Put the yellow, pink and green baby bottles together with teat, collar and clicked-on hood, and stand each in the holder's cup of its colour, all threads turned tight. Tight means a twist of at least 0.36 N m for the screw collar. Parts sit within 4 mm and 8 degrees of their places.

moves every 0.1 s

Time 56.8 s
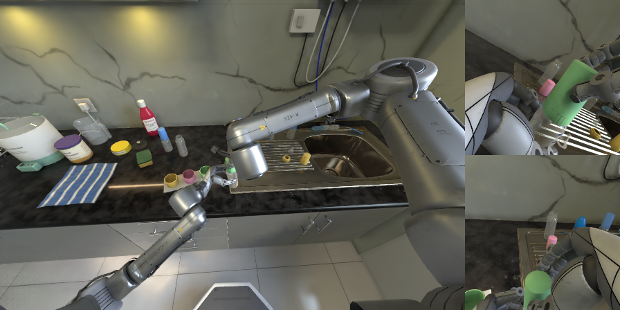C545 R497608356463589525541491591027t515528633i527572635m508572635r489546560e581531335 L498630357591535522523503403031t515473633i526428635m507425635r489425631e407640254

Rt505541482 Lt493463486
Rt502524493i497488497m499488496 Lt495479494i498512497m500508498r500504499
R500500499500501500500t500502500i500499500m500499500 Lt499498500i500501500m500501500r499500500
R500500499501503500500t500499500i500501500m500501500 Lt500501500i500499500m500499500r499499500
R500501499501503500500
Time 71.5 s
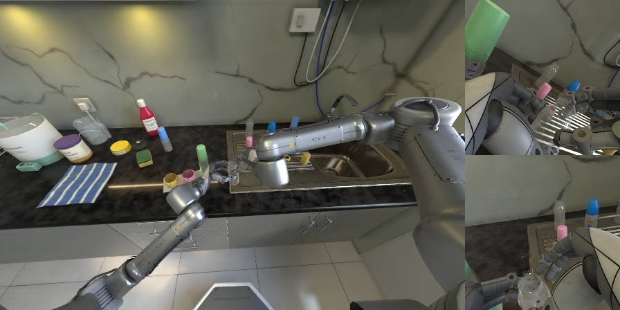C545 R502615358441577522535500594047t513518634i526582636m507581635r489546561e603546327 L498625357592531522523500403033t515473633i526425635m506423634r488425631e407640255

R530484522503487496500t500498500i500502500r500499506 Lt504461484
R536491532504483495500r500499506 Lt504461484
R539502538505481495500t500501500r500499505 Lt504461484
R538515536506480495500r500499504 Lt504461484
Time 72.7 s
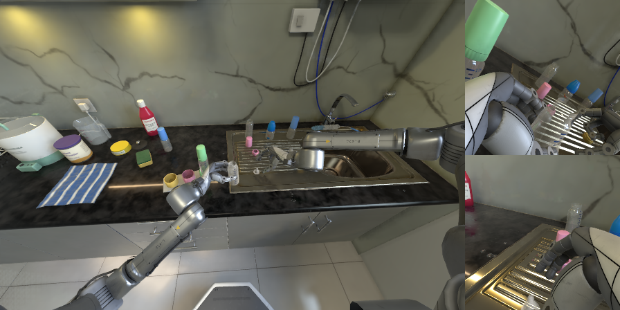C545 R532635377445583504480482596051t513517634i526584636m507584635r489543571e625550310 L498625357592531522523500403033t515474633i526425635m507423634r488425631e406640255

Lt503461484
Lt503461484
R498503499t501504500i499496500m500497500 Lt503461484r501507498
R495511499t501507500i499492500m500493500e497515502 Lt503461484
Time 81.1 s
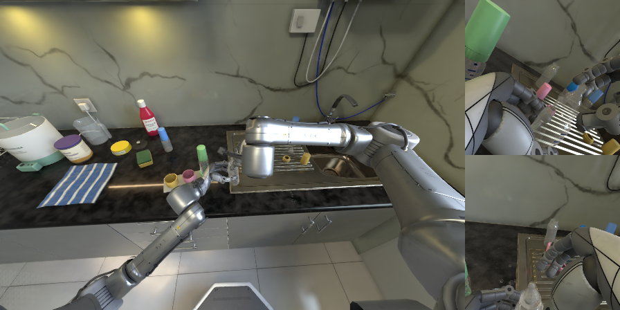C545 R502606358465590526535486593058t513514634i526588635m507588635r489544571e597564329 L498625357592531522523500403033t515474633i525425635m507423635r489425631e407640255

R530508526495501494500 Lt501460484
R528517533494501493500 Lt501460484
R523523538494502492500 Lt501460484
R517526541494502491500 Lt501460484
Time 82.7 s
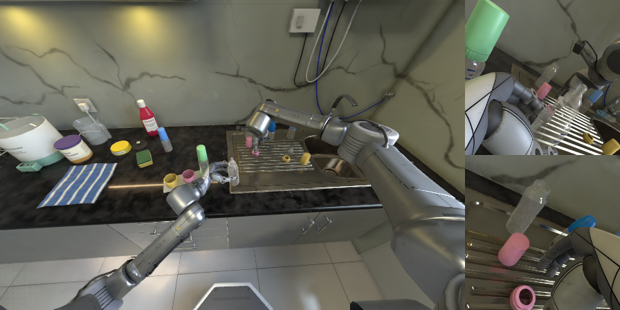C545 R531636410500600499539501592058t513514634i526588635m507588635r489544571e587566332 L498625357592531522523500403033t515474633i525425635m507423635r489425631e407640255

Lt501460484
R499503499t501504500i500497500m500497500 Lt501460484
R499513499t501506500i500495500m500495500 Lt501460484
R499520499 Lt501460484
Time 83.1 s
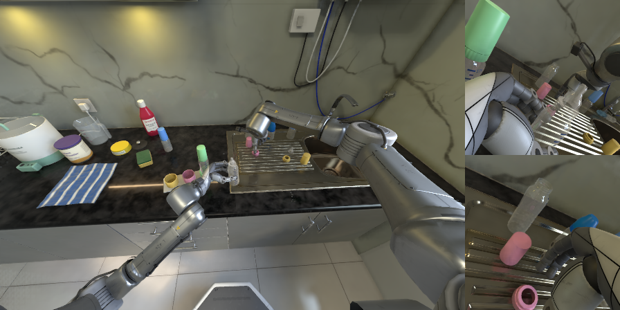C545 R530638411500600500539500592053t513517634i526586635m506586635r489544571e587567332 L498625357592531522523500403033t515474633i525425635m507423635r489425631e407640255

R500521499t501504500i500495500m500495500 Lt501460484
R500517499501501501500t501504500i500495500m500495500 Lt501460484
R499511498i500495500m500495500 Lt501460484
R500506498t501504500i500495500m500495500 Lt501460484
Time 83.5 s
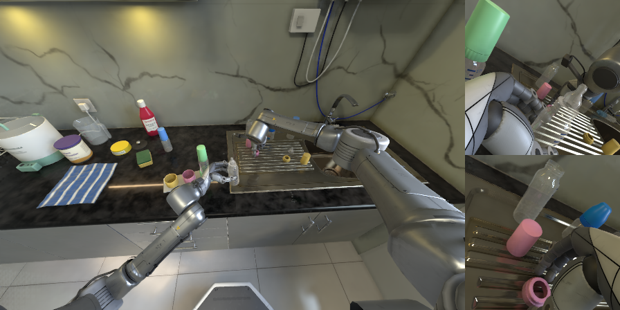C545 R530646410500600500540500592042t514522634i526579635m506579635r489544571e585571332 L498625357592531522523500403033t515474633i525425635m507423635r489425631e407640255

R500503499t501504500i500496500m500495500 Lt501460484
Rt501504500i500496500m500495500 Lt501460484
Rt501504500i500496500m500495500 Lt501460484
Rt500499500i500496500m501500500 Lt501460484
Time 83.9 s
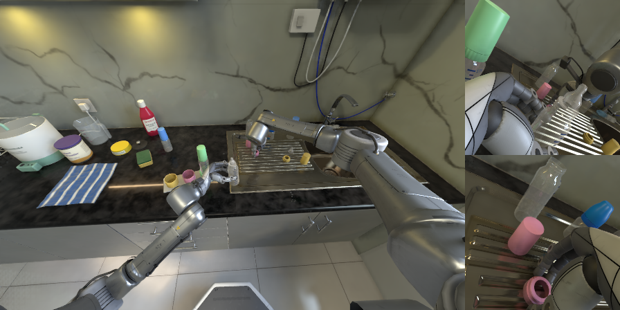C545 R530647411499600500540500592034t514524634i526575635m506574636r489544571e585571332 L498625357592531522523500403033t515474633i525425635m507423635r489425631e407640255

Ri500495500m500501500 Lt501460484
Rt501514497i499495499m500494498r500500499 Lt501460484
R499497497500499499500t503531491i498488497m499485495r500500497 Lt501460484
R496488492500498499500t505544482i497481493m499479491 Lt501460484
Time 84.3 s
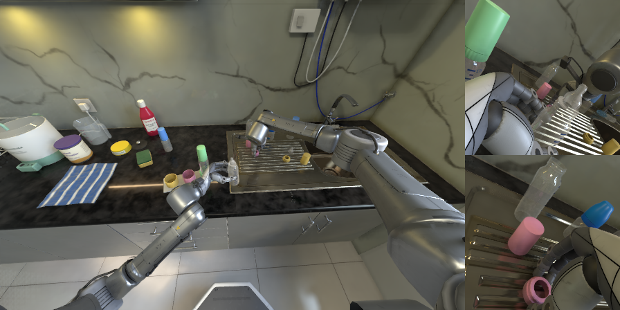C545 R530647410500600500539500592031t514526634i526573636m507573635r489544570e585571332 L498625357592531522523500403033t515474633i525425635m507423635r489425631e407640255

R491478486500495499500t505542483i497479493r500500497 Lt501460484
R483471477499488499500t505542483i497478492m499479491r500500497 Lt501460484
R478466470498480498500t505541483r500500497e514485498 Lt501460484
R477463466498475497500t505541483m500479491r500500497 Lt501460484
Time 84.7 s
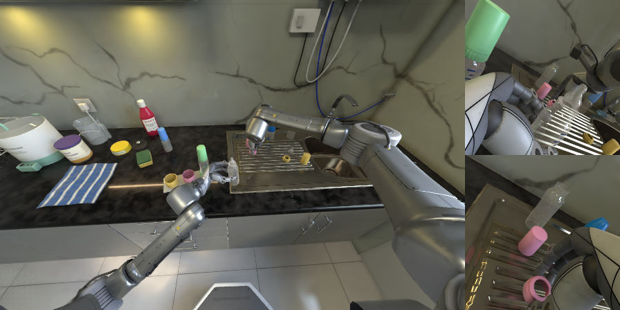C545 R524636402502600499523500597030t515527634i526573635m505572635r489544566e590565331 L498625357592531522523500403033t515474633i525425635m507423635r489425631e407640255

R478460466498473497500t505542482r500501497 Lt501460484
R479458467498472497500t505542482r500501497 Lt501460484m499511496
R480458467498471496500t504542482r500501497 Lt501460484
R480458466498471496500t504542482 Lt501460484
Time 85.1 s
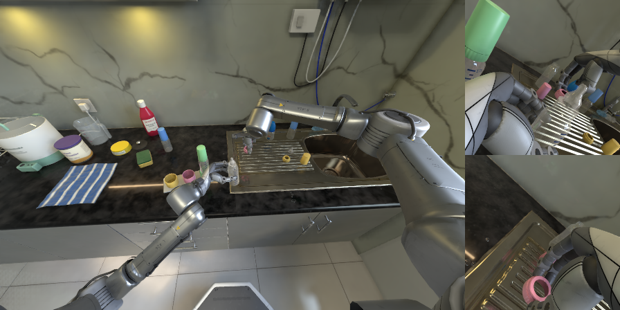C545 R516622390507600499489501599030t515527634i526573635m507572635r489545563e596555330 L498625357592531522523500403033t515474633i525425635m507423635r489425631e407640255

R479459465498471496500t504542482r500501498 Lt501460484
R478460464499471497500t504542482 Lt501460484
R477463462499471497500t504542482r500502499 Lt501460484
R476465460500471496500t504542482 Lt501460484
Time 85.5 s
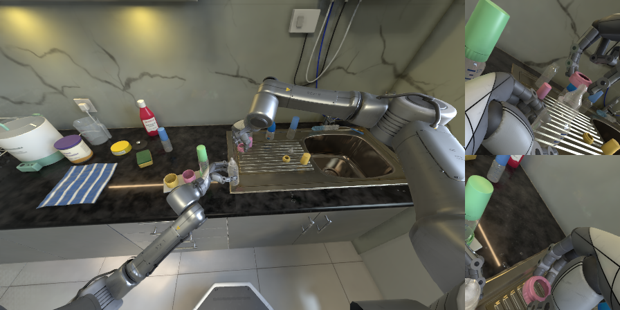C545 R507604374513599503445504584030t515527634i526573635m507572635r489546560e599545329 L498625357592531522523500403033t515474633i525425635m507423634r489425631e407640255

R476470460500474497500t504542482 Lt501460484
R477477463500480498500t504542482 Lt501460484
R481486470500487499500t504542482 Lt501460484
R487497479499493499500t504542482 Lt501460484
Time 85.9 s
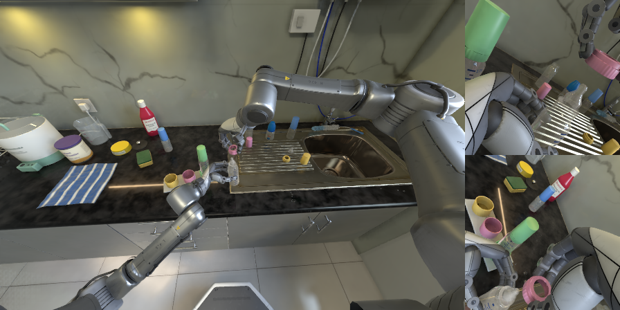C545 R499595361515599508424506565030t515527634i526573635m507572635r489547560e596540331 L498625357592531522523500403033t515474633i525425635m507423634r489425631e407640255

R493507487t504542482 Lt501460484
R498515494t504542482 Lt501460484
R501519498t504542482 Lt501460484
R502520499t504542482 Lt501460484
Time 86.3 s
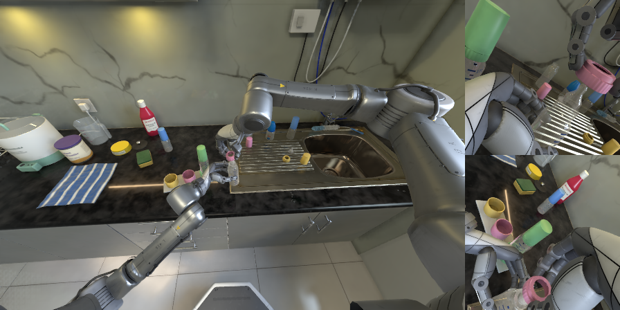C545 R496600356515598508422507562030t515527634i526573635m507572635r489547560e595543331 L498625357592531522523500403033t515474633i525425635m507423634r489425631e407640255

R501516498t504542482 Lt501460484
R500508498t504542482 Lt501460484
Rt504542482 Lt501460484
Rt504542482 Lt501460484
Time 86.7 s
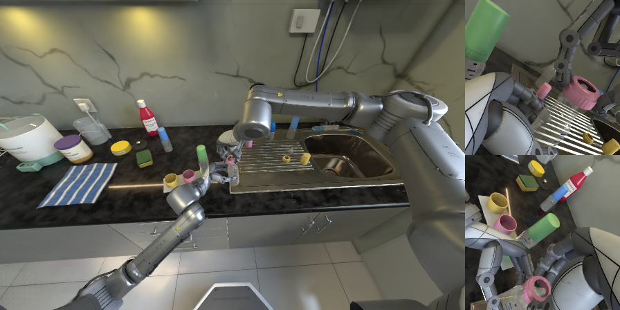C545 R497604356515599508422507562030t515527634i526573635m507572635r489547560e595545331 L498625357592531522523500403033t515474633i525425635m507423634r489425631e407640255

Rt504542482 Lt501460484
R501501500500500501500t504542482 Lt501460484
R502506501500499503500t504542482 Lt500460484
R503509501499499504500t504542482 Lt500460484m500510497
R502508500t504542482 Lt500460484
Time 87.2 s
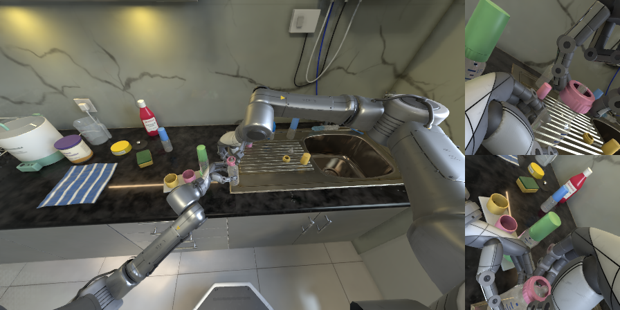C545 R497606357513599507421505562030t515527634i526573635m507572635r489547560e597548330 L498625357592531522523500403033t515474633i525425635m507423634r489425631e407640255

R501506500t504542482 Lt500460484
R501503501t504542482 Lt500460484
R502501502499501501500t504542482 Lt500460484
R503501502495501504500t504542482 Lt500460484
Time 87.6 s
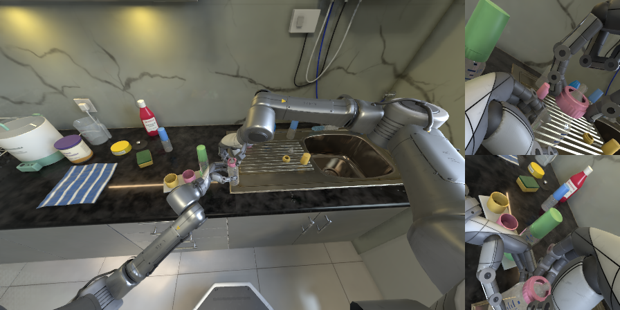C545 R498608357511599506422505562030t515527634i526573635m507572635r489547560e598549330 L498625357592531522523500403033t515474633i525425635m507423635r489425631e407640255

R502503502493501505500t504542482 Lt500460484
R502505500494500505500t504542482 Lt500460484
R500506499496500503500t504542482 Lt500460484
R500505498t504542482 Lt500460484
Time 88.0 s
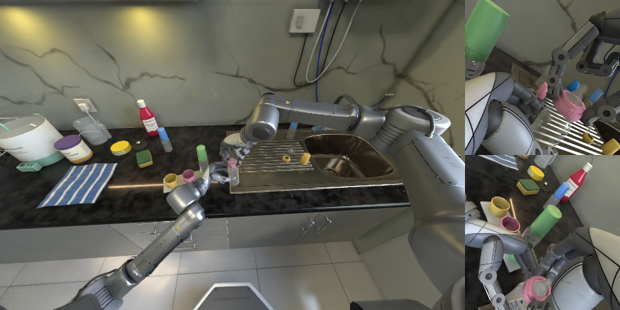C545 R498611358505600497422505562030t515527634i526573635m507572635r489547560e600553328 L498625357592531522523500403033t515474633i525425635m507423635r489425631e407640255

R500503498t504542482 Lt500460484
R500502499t504542482 Lt500460484
Rt504542482 Lt500460484
Rt504542482 Lt500460484
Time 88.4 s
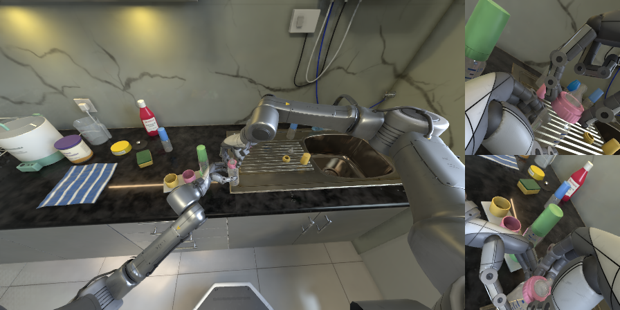C545 R498611358504600497422505562029t515527634i526573635m507572635r489547560e601553328 L498626357592531522523500403033t515474633i525425635m507423635r489425631e407640255

Rt504542482 Lt500460484
R500501499500506500500t504542482 L500498499500500500500t500460484
R500501498501519500500t503542482e494503503 Lt500460484
R500501498502533499500t503542482 Lt500460484
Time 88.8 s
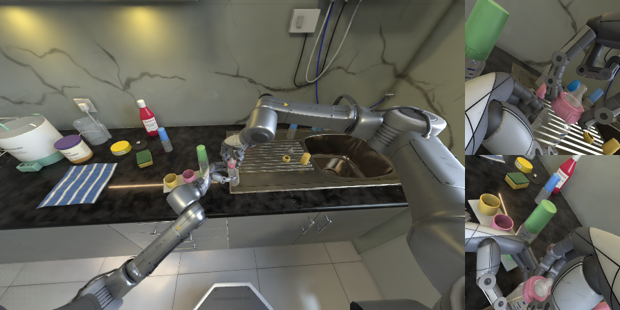C545 R498611357504600497434505575029t515527634i526573635m507572635r489547560e600553329 L498626357592532522523500403033t515474633i525425635m507423635r489425631e407640255

R500501498503546499500t503542482 Lt500460484
R500501498504554499500t503542482 Lt500460484
R499501498505557498500t503542482 Lt500460484
R499501498504557498500t503542482e443495518 Lt500460484
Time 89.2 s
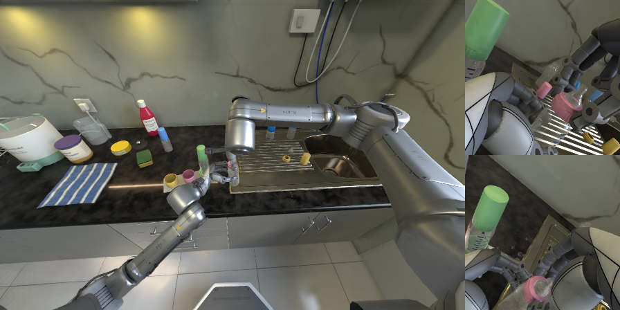C545 R498611357503600498494502600029t515527634i526573635m507572635r489547560e585553335 L498626357592531522523500403033t515474633i525425635m507423635r489425631e407640255

R499502498504556498500t503542482e439476516 Lt500460484
R500502498504557497500t503542482e436464511 Lt500460484e500500503
R500501498503557497500t503542483e438463506 Lt500460484
R500501498503557497500t503542483e443467501 Lt500460484
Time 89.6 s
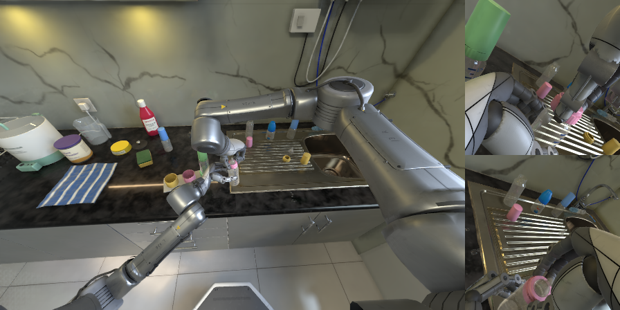C545 R498611357504600500575497566029t515527634i526573635m507572635r489547560e562541339 L498626357592531522523500403033t515474634i525425635m507423635r489425631e407640255

R501501498504556498500t503542483e450472497 Lt500460484
R501501498504557498500t503542483e456477495 Lt500460484
R501502498503557499500t503542483m499480492e463481494 Lt500460484
R500501499503557499500t503542483e469485494 Lt500460484
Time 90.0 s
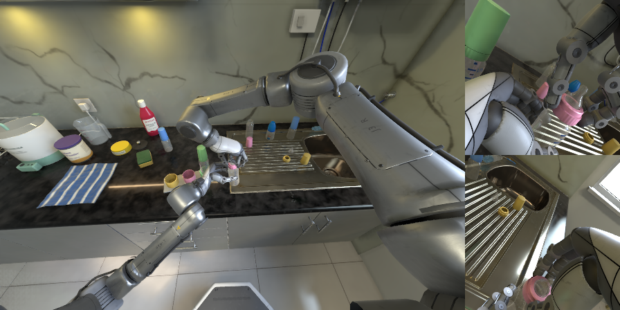C545 R498612357507600500599493490029t515527634i526573635m507572635r489547560e544530337 L498626357592531522523500403033t515474634i525426635m507423635r489425631e407640255

R500502499503557499500t503542483e480496496 Lt500460484
R500501500504556499500t503542483 Lt500460484
R501501500504556499500t503542482 Lt500460484
R502502499503557500500t503542482 Lt500460484
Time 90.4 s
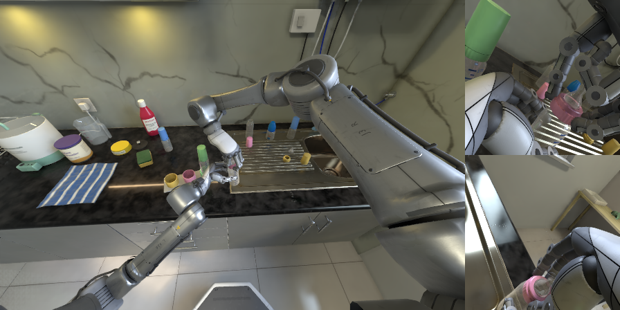C545 R498611357509600500561494421030t515527634i526573635m507572635r489547560e541531337 L498625357592531522523500403033t515474634i525426635m507423635r489425631e407640255

R502502499503557500500t503542482e530518506 Lt500460484
R502502499503557500500t503542482 Lt500460484
R501502499504556500500t503542482 Lt500460484
R502502499503553500500t503542482 Lt500460484
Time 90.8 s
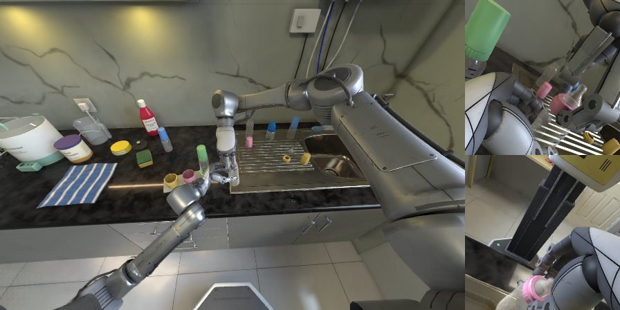C545 R497612357509600498484500401029t515527634i526573635m507572635r489547560e557536339 L498626357592531522523500403033t515474634i525425635m507423635r489425631e407640255

R502501499502547500500t503542482 Lt500460484
R502501499502535500500t503542482 Lt500460484
R501501499501518501500t503542482 Lt500460484
R500501499500506501500t503542482 Lt500460484
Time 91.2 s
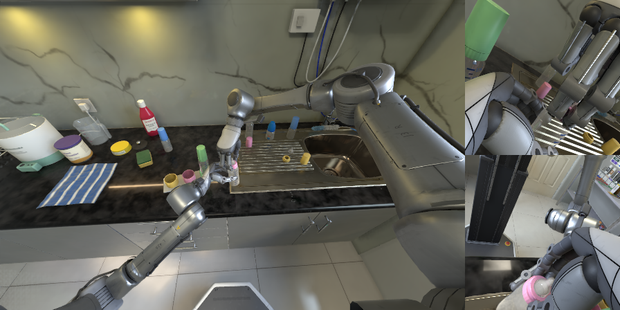C545 R498612357508600497446501416029t515527634i526573635m507572635r489547560e570535338 L498626357592531522523500403033t515474634i525425635m507423635r489425631e407640255

Rt503542482 L499498499t500460484
Rt503542482 Lt500460484
R501499499t503542482 Lt500460484
Rt503542482 Lt500460484
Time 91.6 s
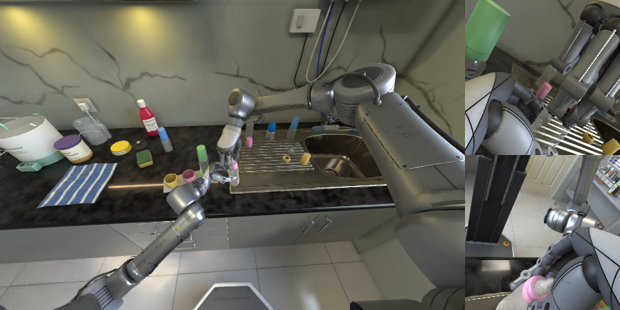C545 R498611357507600496446501416030t515527634i526573635m507572635r489547560e571535338 L498625357593531522523500403033t515474634i525425635m507423635r489425631e407640255

Rt503542482 Lt500460484
Rt503541482 Lt500460484
Rt503541482 Lt500460484
R500499499t503541482 Lt500460484
Rt503541483 Lt500460484
Rt503541483 Lt500460484
Rt503541483m499479491 Lt500460484
R501500498t501526492i498486496m499487495 Lt500460484
R501502498500498500500t500505499i500498499m500498499 Lt500460484
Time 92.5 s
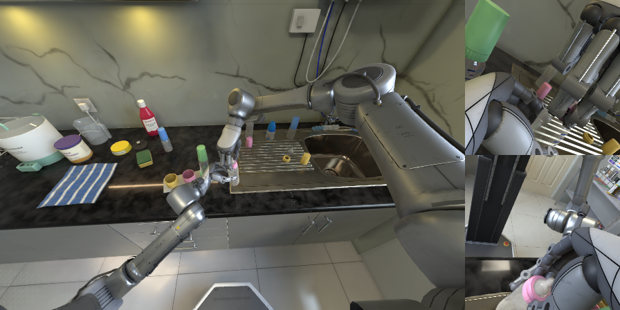C545 R498611357507600496446501416030t515527634i526573635m507573635r489547560e571535338 L498625357592531522523500403033t515474634i525425635m507423635r489425631e407640255

R501503498500497500500t500499500i500501500m500501500 Lt500460484
R500502498500497500500 Lt500460484
R500501498500497500500i500501500m500501500 Lt500460484
R501501498501497500500t500500499i500501500m500501500 Lt500460484
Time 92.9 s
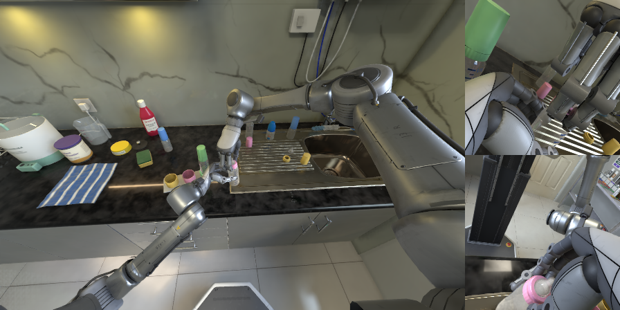C545 R498612357507600497450501414034t514524634i527575635m507574635r489547560e570536338 L498626357592531522523500403033t515474634i525425635m507423635r489425631e407640255

R501501498501497500500t500497499i500504500m500504500 Lt500460484
R501500498501496500500t499493500i499508500m500508500r500498504 Lt500460484
R501500498500490500500t498490500i499510500m500510500r500499505 Lt500460484
R501499498500477501500t499493501r500499506 Lt500460484
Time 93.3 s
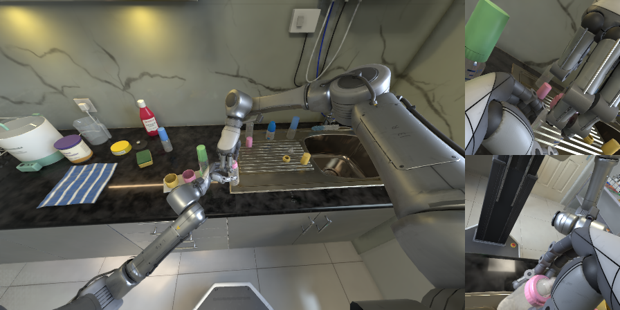C545 R498612357507600498457502410047t513518634i526582635m507582635r489546563e568536338 L498625357592531522523500403033t515474634i525425635m507423635r489425631e407640255

R500499498499464501500t500498500i500503500r500499506 Lt500460484
R500499498497452500500 Lt500460484
R500499498496445500500r500498504 Lt500460484
R500499498496442500500 Lt500460484
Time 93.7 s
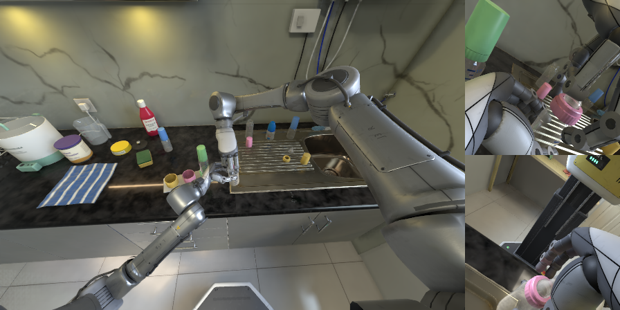C545 R498613356506600499520498402053t513516634i526585635m507585635r489544569e553537339 L498625357592531522523500403033t515474634i525425635m507423635r489425631e407640255

R501499498497442499500r500499502e459486495 Lt500460484
R501498498497441499500 Lt500460484
R501498499497441499500 Lt500460484
R501498499497441500500 Lt500460484
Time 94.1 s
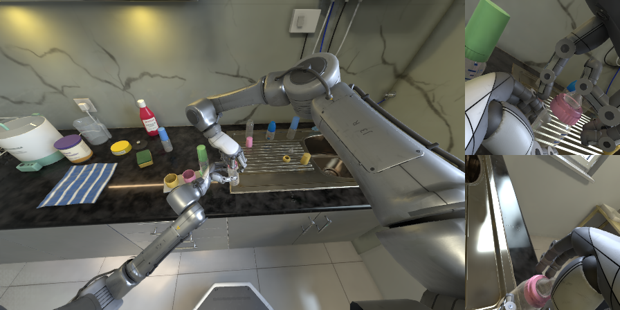C545 R498613357506600499586494450053t513516633i526585635m507585635r489543571e541529337 L498625357592531522523500403033t515474634i525425635m507423635r489425631e407640255

R502498499497442500500 Lt500460484
R502498500497442500500 Lt500460484
R502498500497442500500 Lt500460484
R501498499496442500500e512472494 Lt500460484
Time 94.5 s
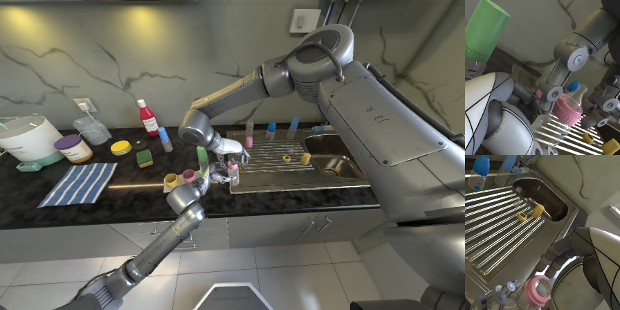C545 R499613357506600499595494532053t513516633i526585635m507585635r489543571e541519335 L498625357592531522523500403033t515474634i525425635m507423635r489425631e407640255

R501499499496442500500 Lt500460484
R501499499497442500500 Lt500460484
R501499499497443501500 Lt500460484
R501498499496443501500 Lt500460484
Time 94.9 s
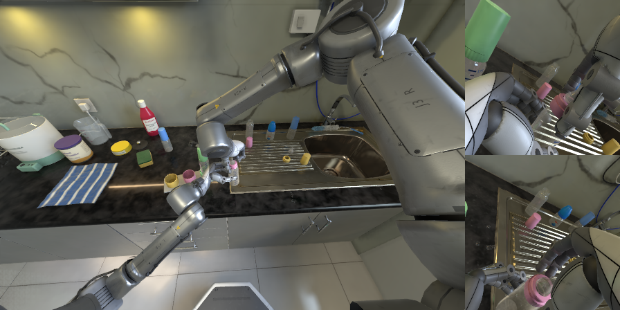C545 R498613357507600499538498592053t513516633i526585635m507585635r489543571e552509333 L498626357592531522523500403033t515474634i525425635m507423635r489425631e407640255

R501499499496443501500e549490494 Lt500460484m499511496
R501499499496442501500 Lt499460484
R501498499496446501500 Lt499460484
R501498499497456502500e534498493 Lt499460484
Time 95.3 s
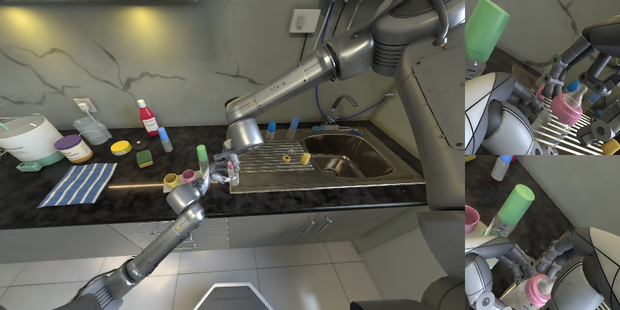C545 R498613357509600499458504591053t513516633i526585635m507585635r489543571e571505330 L498625357592531522523500403033t515474634i525425635m507423634r489425631e407640255

R500499500498469502500 Lt499460484r500506499
R500499500498484502500 Lt499460484
Lt499460484
Lt499460484r500507498
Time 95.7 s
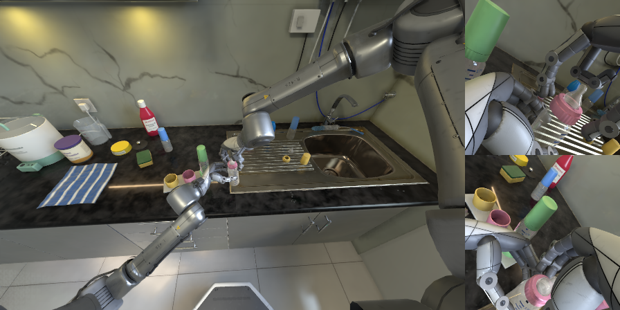C545 R498613357507600499433505574053t513516633i526585635m507585635r489543571e576504328 L498626357592531522523500403033t515474634i525425635m507423634r489425632e407640255

Lt499460484
Lt499460484
Lt499460484
Lt499460484
R501500499 Lt499460484m500510497
Lt499460484
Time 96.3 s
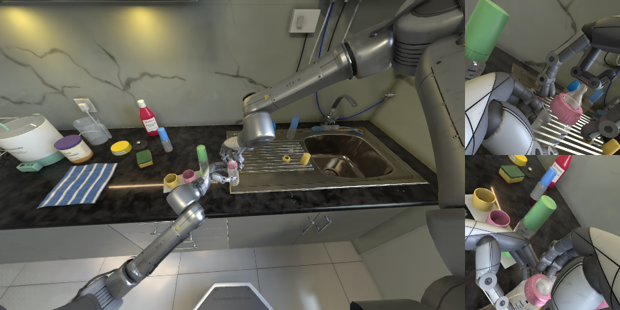C545 R498613357507600499434505575053t513516633i526585635m507585635r489543571e577504328 L498626357592531522523500403033t515474634i525425635m507423634r489425631e407640255

Lt499460484
Lt499460484
Rt500501500i500499500m500499500 Lt499460484
R500498499501501500500t501504500i500496500m500496500 Lt499460484
R499496499501502499500i500495500m500495500 Lt499460484
R499497498500503499500t501504500i500495500m500495500 Lt499460484
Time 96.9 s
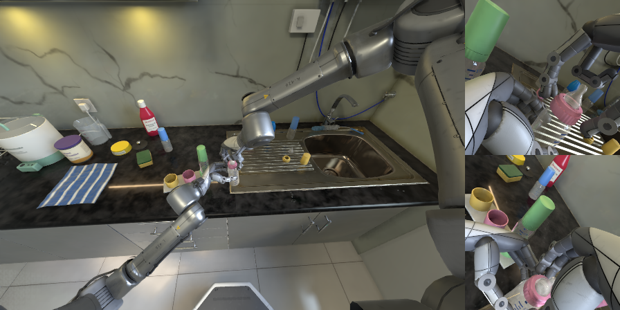C545 R498612357507600499435505576046t514520634i526581635m507581635r489543571e576504328 L498626357592531522523500403033t515474634i525425635m507423634r489425631e407640255

R499498498500503500500t500503501i500495500m500495500 Lt499460484
R500499499501503500500t500503501i500495500m500495500 Lt499460484
R501499499501503500500t500503500i500495500m500495500 Lt499460484
R500500499500503500500t501505500i500495500m500495500 Lt499460484
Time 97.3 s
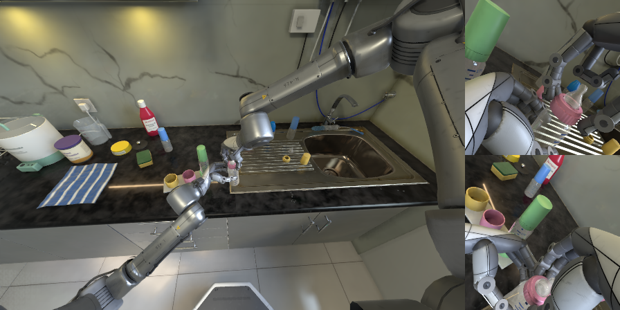C545 R498612357507600499439505579036t514523634i526576635m507575635r489543571e576504328 L498626357592531522523500403033t515474634i525426635m507423634r489425631e407640255

R500500499500503500500t501505500i500495500m500495500 Lt499460484
R501499499501507500500t500501500i500495500m500495500 Lt499460484
R501499499501513500500t501512498i499495499m500495498r500500499 Lt499460484
R500500498502528499500t503528491i498488496m499488495r500500497 Lt499460484
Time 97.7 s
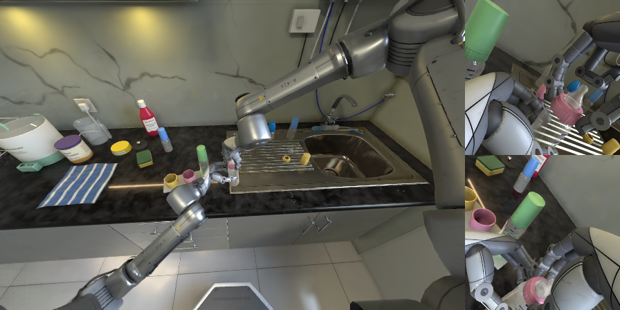C545 R498612358507600499451504587032t514524634i526573636m507573635r489543571e574504329 L498626357592531522523500403033t515474634i525425635m507423634r489425631e407640255

R500500498503544499500t505543483i497481493m499482491e462503507 Lt499460484
R500500498504553499500t505542483i497480493m499481492r500500497 Lt499460484
R500499499505556499500t505541483i497478493m499479491r500500497 Lt499460484
R500499499505556499500t505541483r500500497 Lt499460484
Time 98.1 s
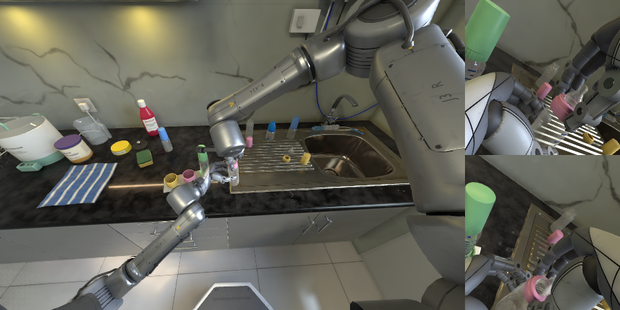C545 R498612357506600499525499597029t515527634i527573635m506572635r489543567e559506332 L498625357592531522523500403033t515474634i525425635m507423634r489425631e407640255

R501500499504556499500t505541482r500500497 Lt499460484
R501500498504556499500t505541482r500501497e461520505 Lt499460484
R501500498504556499500t504541482r500501497 Lt499460484
R501500498504556499500t504541483i496478492r500501497 Lt499460484
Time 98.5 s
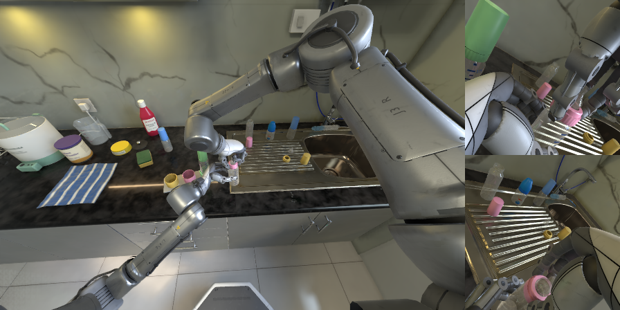C545 R498612357506600500587495548029t515527634i527573635m505572635r489544563e543514334 L498625357592531522523500403033t515474634i525425635m507423634r489425631e407640255

R501500498503555499500t504541483 Lt499460484
R501500498503555499500t504541483r500501498 Lt499460484i497524492
R501500498504555499500t504541482e492524504 Lt499460484
R501500498504554500500t504541482r500501499e495517503 Lt499460484
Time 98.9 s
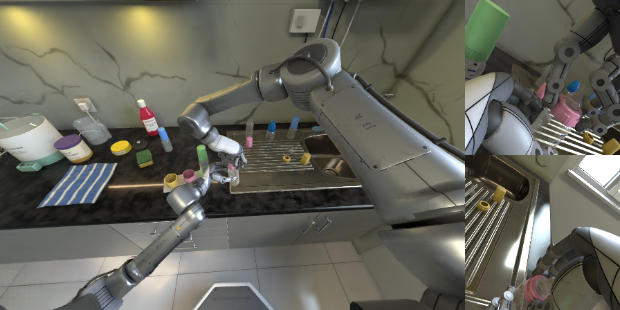C545 R498612357507600500595493470029t515527634i527572635m505572635r489545561e538525336 L498625357592531522523500403033t515474634i525426635m507424634r489425631e407640255

R501499498504554500500t504541482r500501499 Lt499460483
R501499499504555500500t504541482 Lt499460483
R502500499504555500500t504541482e525518506 Lt499460483
R502500499504555501500t504541482 Lt499459484
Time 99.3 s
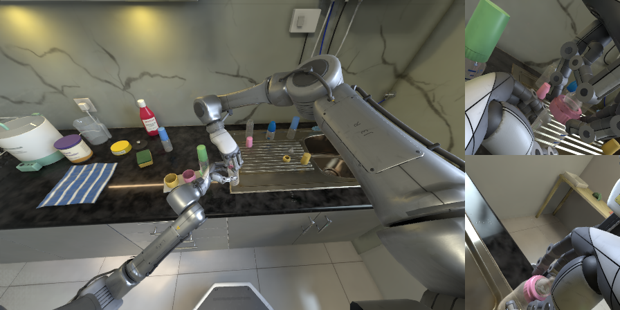C545 R498612356508600500545496411029t515527634i527572635m506572635r489546560e544532338 L498625357592531522523500403033t515474633i525426635m507424634r489425631e407640255

R501500499504555501500t504541482 Lt499460484
R501500499504550501500t504542482 Lt499460484
R501499499503542501500t504542482 Lt499460484
R501499499503533501500t504542482 Lt498461485m499511496
